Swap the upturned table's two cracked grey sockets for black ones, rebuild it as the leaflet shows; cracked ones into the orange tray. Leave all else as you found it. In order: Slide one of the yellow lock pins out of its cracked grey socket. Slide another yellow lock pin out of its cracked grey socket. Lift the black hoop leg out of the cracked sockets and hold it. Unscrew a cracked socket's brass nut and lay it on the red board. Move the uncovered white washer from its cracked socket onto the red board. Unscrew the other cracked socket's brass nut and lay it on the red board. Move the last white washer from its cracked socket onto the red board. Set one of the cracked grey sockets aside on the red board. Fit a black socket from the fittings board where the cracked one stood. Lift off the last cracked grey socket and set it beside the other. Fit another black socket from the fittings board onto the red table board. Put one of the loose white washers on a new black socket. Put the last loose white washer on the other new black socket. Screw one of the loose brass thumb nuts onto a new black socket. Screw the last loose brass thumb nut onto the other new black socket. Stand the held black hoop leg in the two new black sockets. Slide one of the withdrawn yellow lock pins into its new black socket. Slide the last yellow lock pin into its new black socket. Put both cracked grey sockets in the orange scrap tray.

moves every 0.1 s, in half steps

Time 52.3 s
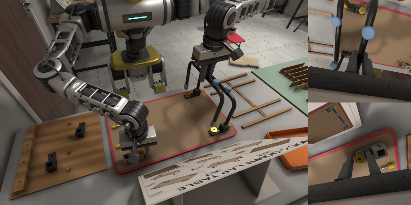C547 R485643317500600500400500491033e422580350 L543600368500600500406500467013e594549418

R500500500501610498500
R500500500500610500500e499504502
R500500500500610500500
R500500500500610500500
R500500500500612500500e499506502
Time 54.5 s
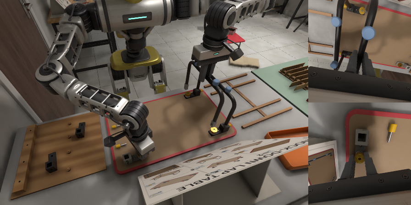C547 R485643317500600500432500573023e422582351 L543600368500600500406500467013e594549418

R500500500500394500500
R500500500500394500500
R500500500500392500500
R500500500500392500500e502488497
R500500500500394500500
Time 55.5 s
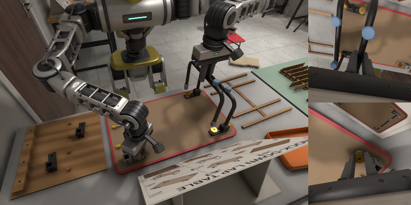C547 R485643317500600500464500407023e422579350 L543600368500600500406500467013e594549418

R500500500500394500500
R500500500500394500500
R500500500500392500500e501492498
R500500500500392500500
R500500500500394500500
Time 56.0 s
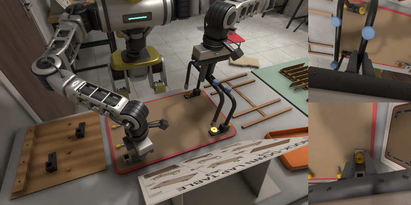C547 R485643317500600500560500420023e422577350 L543599368500600500406500467013e594549418

R500500500500394500500
R500500500500394500500e501492498
R500500500500394500500
R500500500500392500500
R500500500500392500500
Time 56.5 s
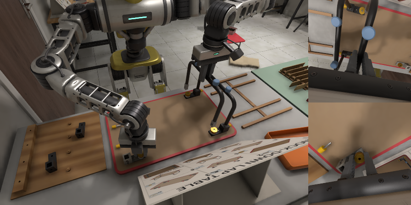C547 R485643317500600500600500507023e422576350 L543600368500600500406500467013e594549418

R500500500500400500500e497494500
R500498500500438500500
R500494500
hold
hold
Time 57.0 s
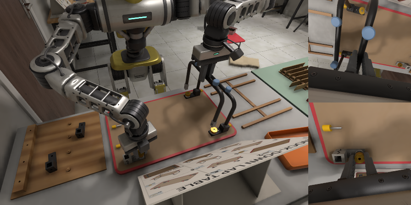C547 R485642317500600500585500552023e422575350 L543599367500600500406500467013e594549418

R500500500500500500500
hold
R500498500
R500486500500502500500
R502474504500506500500
R506480509500516500500
R510492517500532500500
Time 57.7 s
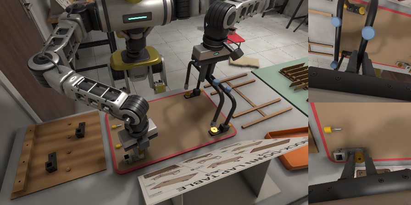C547 R486639318500600500588500547023e421574349 L543599368500600500406500467013e594549418

R518502530500552500500
R522506541500570500500
R526508546500580500500e510502500
R526508546500582500500
R522506541500576500500
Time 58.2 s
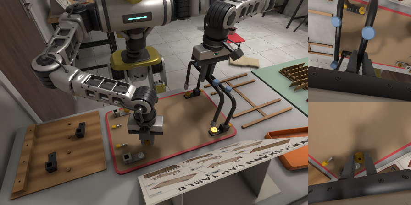C547 R492640329500600500599500485023e423575349 L543600368500600500406500467013e594549418

R520508534500564500500
R514516525501544498500
R508524513501524498500
R502524504500512500500
R500522503
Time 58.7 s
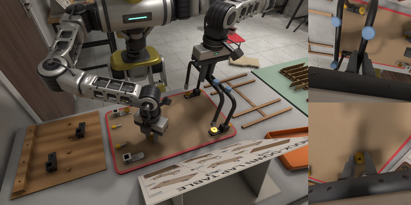C547 R495645334500600500587500451023e425579350 L543599367500600500406500467013e594549418

R499514502
R500506500
hold
hold
R500502500500500500511
hold
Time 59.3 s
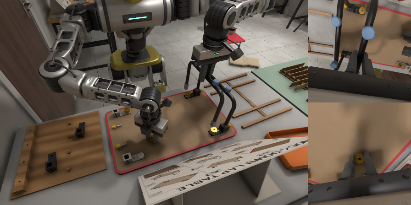C547 R495647335500600500587500450032e426580350 L543599368500600500406500467013e594549418

hold
hold
R501488498
R500470497500502500500
R496464492500508500500
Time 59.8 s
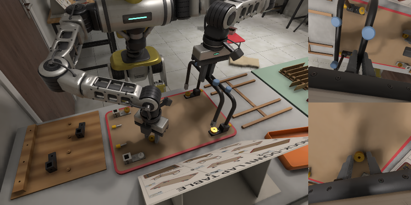C547 R495644334500600500586500450034e425579350 L543600367500600500406500467013e594549418

R489472485500518500500
R482486470500534500500e490484497
R475494457500552500500e488492499
R471498449500562500500e487500501
R471502449500562500500e493502500
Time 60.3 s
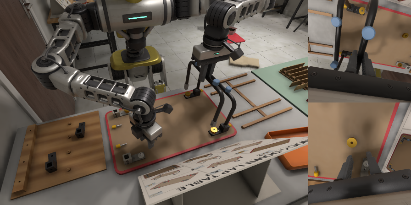C547 R490640325500600500562500421034e422576350 L543599367500600500406500467013e594548418

R474502454500554500500
R480500466500542500500
R488498479500526500500
hold
R498500499
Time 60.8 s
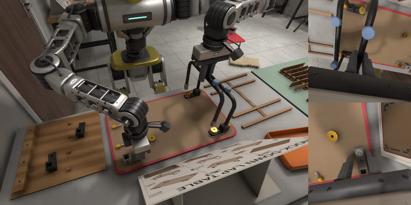C547 R485640317500600500533500406034e421576350 L543599368500600500406500467013e594548418

hold
hold
hold
R500512500
R500526500
R502530501
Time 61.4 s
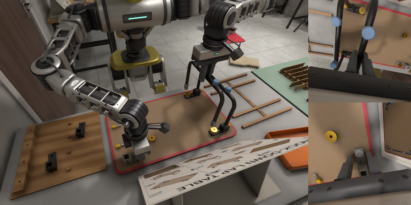C547 R485643317500600500533500406034e422578350 L543599368500600500406500467013e594548418

R502524501
R500512500
hold
R500500500
hold
R500500500500502500466
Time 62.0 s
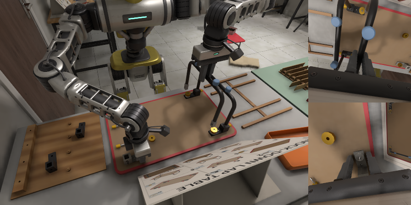C547 R485646317500600500533500406034e422579350 L543599368500600500406500467013e594548418

hold
R500500500500500500500
hold
R500498500
R500486500
R499474502
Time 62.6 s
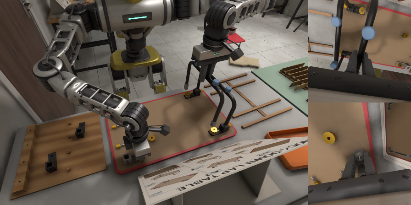C547 R485644317500600500533500406020e422579350 L543600367500600500406500467013e594548418

R498470503
R499474509
R496486526
R493498544e474494501
R491508553
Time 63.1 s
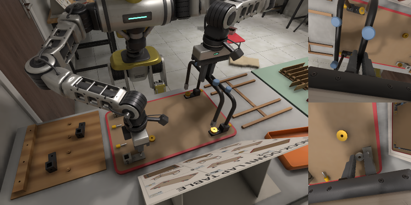C547 R484640325500600500533500406020e418576350 L543599367500600500406500467013e594548418

R491512553
R493520540
R496528522
R499530509
R500524503
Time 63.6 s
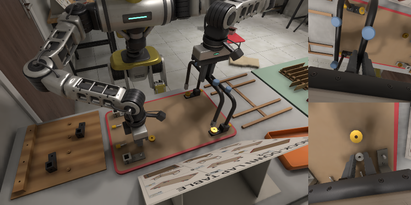C547 R483646332500600500533500406020e414579351 L543600368500600500406500467013e594548418

R500514500
hold
hold
hold
R500500500500500500514
hold
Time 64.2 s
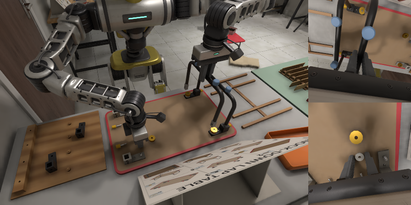C547 R483647332500600500533500406035e414580351 L543599368500600500406500467013e594548418

hold
hold
R500486500
R500464500
R498452503500504500500
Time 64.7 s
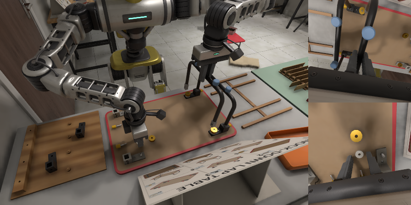C547 R483642332500600500533500405034e414579351 L543599367500600500406500467013e594548418

R495458514500512500500
R487470528500524500500
R480488547500540500500e470490503
R474498563500556500500
R468500574502566501500
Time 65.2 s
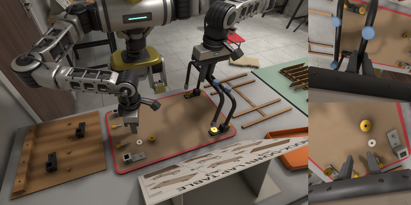C547 R478637344500600500497500400034e408576351 L543600367500600500406500467013e594549418

R465500581503570500500
R464500583500572500500
R467500580500572500500
R468500574502568501500
R474502563503556500500
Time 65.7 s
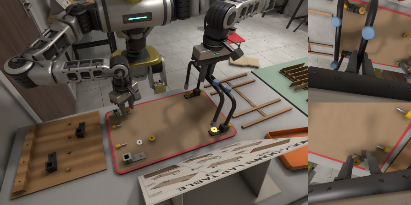C547 R469637365500600500437500422034e398579355 L543599367500600500406500467013e594549418

R480500547500542500500
R486500529502526501500
R495500511502512501500
hold
hold
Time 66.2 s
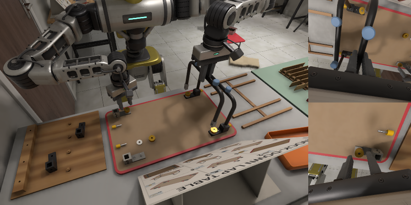C547 R466637370500600500425500434034e396581356 L543600367500600500406500467013e594549418

R502516501
R502530501
R500532500
R500526500e499506502
R500516500
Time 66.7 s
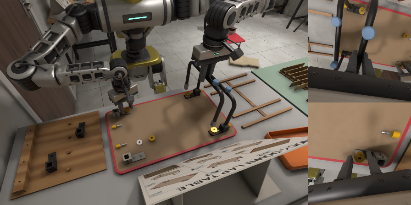C547 R467644370500600500425500433034e396584357 L543599367500600500406500467013e594549418

hold
hold
R500500500
R500500500500500500466
hold
hold
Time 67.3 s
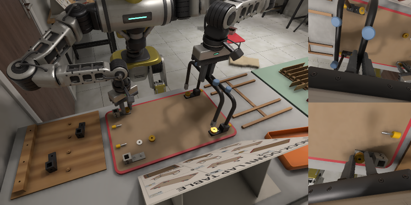C547 R467644370500600500425500433023e396584357 L543600368500600500406500467013e594549418

hold
R500500500500492500500
R500500500500458500500
R500500500500420500500
R500500500500402500500
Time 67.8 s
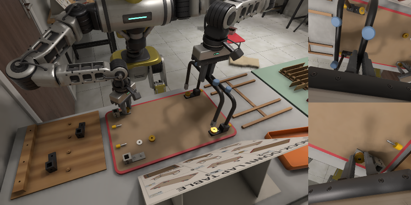C547 R467644370500600500449500414023e396583356 L543599368500600500406500467013e594549418

R500500500500398500500e502480494
R500500500500398500500
R500500500500398500500
R500500500500398500500
R500500500500398500500
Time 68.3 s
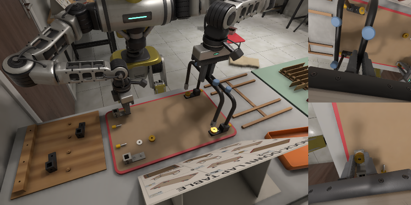C547 R467644370500600500550500414023e397578355 L543600368500600500406500467013e594548418

R500500500500400500500e502480494
R500500500500400500500
R500500500500398500500
R500500500500398500500
R500500500500398500500
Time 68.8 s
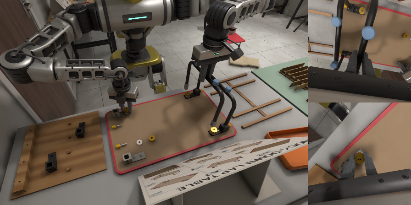C547 R467644370500600500600500491023e398574354 L543599368500600500406500467013e594549418

R500500500500398500500e505482496
R500500500500400500500
R500500500500400500500
R500500500500398500500
R500500500500398500500
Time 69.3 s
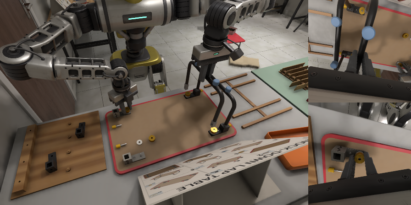C547 R467644370500600500564500577023e399570353 L543599367500600500406500467013e594549418

R500500500500400500500e510480497
R500500500500406500500
R500500500500440500500
hold
hold
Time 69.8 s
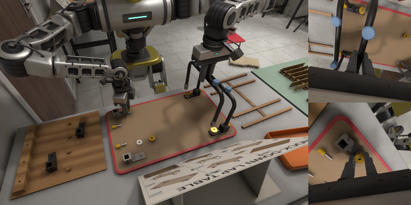C547 R467644370500600500515500599023e400566353 L543600368500600500405500467013e595548418

hold
R500500500500500500510
hold
hold
hold
R500500500500526500500
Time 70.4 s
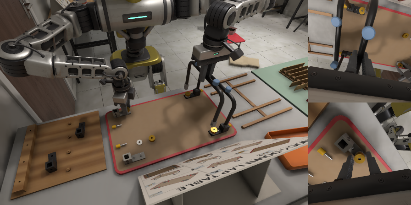C547 R467644370500600500515500599033e400566353 L543599368500600500406500467013e594548418

R500500500500570500500
R500500500500600500500
R500500500500608500500
R500500500500610500500e496514502
R500500500500612500500
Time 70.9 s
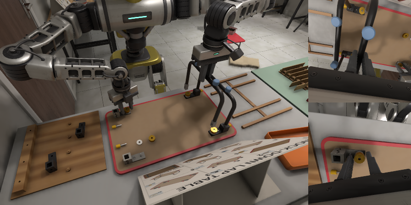C547 R467644370500600500579500562033e399570353 L543600368500600500406500467013e595548418

R500500500500612500500
R500500500500610500500
R499500502502610501500e496510502
R500500500502610501500
R500500500500610500500
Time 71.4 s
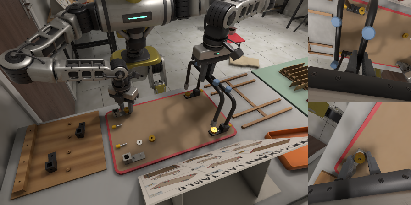C547 R467644370500600500588500453033e398574354 L543599367500600500406500467013e594548418

R500500500500610500500
R498500499500612500500
R500500500500612500500
R500500500500610500500e498512503
R500500500500610500500
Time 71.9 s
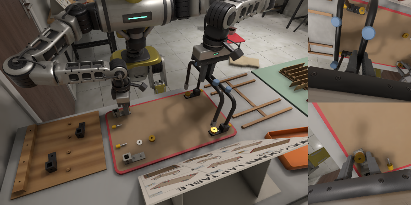C547 R467644370500600500503500400033e396580356 L543600368500600500406500467013e594549418

R500500500500610500500
R500500500502610501500
R500500500502610501500
R500500500500612500500e499512504
R502502501500612500500
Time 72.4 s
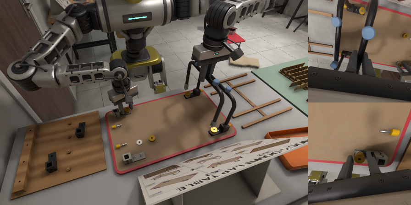C547 R467644370500600500415500448033e396584357 L543599367500600500406500467013e594549418

R500500500500610500500
R500500500500610500500
R499500502500610500500
R500500500500610500500
R500500500500610500500e500516507
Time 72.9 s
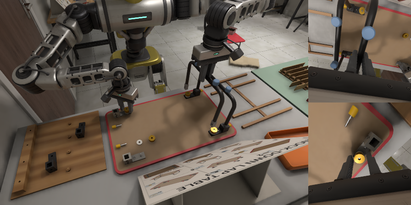C547 R467644370500600500407500538033e395590359 L543599367500600500406500467013e594549418

R500500500500586500500
R500500500500542500500
hold
hold
R500500500500498500467
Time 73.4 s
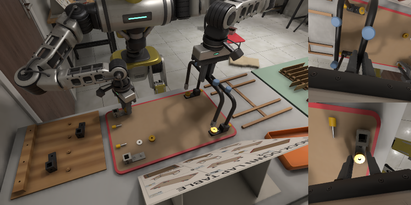C547 R467644370500600500437500578033e395592360 L543600368500600500406500467013e594548418

hold
hold
hold
R500500500500494500500
R500500500500458500500
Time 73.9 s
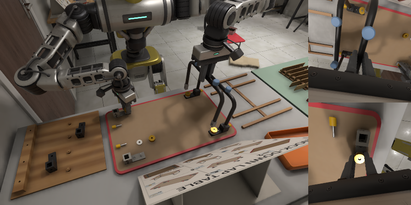C547 R467644370500600500435500576023e395592360 L543599368500600500406500467013e594548418

R500500500500418500500
R500500500500400500500e501478491
R500500500500398500500
R500500500500398500500
R500500500500398500500
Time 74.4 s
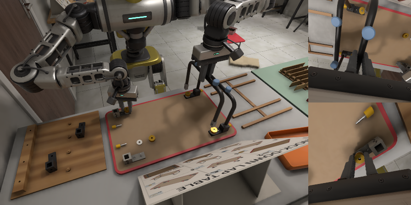C547 R467644370500600500400500499023e396587358 L543600368500600500406500467013e594548418

R500500500498396499500e503480492
R500500500498396499500
R500500500500398500500
R500500500500398500500
R500500500500398500500
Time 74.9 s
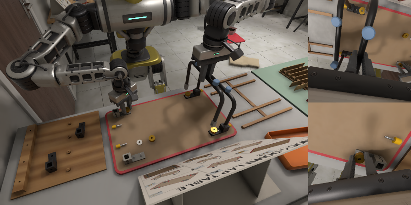C547 R467644370500600500445500417023e396583356 L543599368500600500406500467013e594549418

R500500500500396500500e503476492
R500500500500396500500
R500500500500398500500
R500500500500398500500
R500500500500398500500
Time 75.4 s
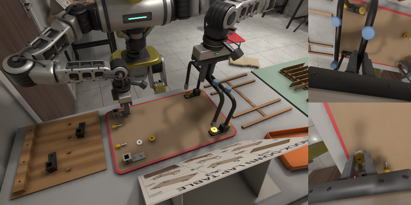C547 R467644370500600500538500407023e397578355 L543599368500600500406500467013e594549418

R500500500500396500500
R500500500500396500500e504480495
R500500500500398500500
R500500500500398500500
R500500500500398500500
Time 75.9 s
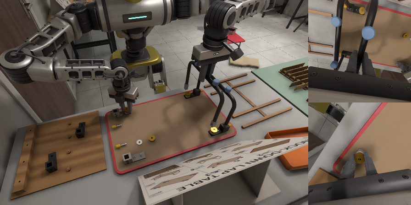C547 R467644370500600500598500479023e398573354 L543600368500600500406500467013e594548418

R500500500500396500500
R500500500500396500500
R500500500500398500500e508480496
R500500500500398500500
R500500500500396500500
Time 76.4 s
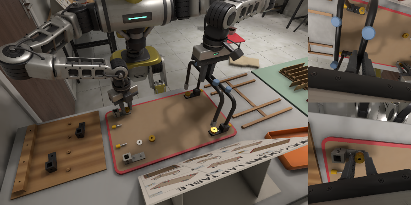C547 R467644370500600500572500569023e400569353 L543600368500600500406500467013e594549418

R500500500500396500500
R500500500500404500500
R500500500500442500500
R500500500500480500500
hold
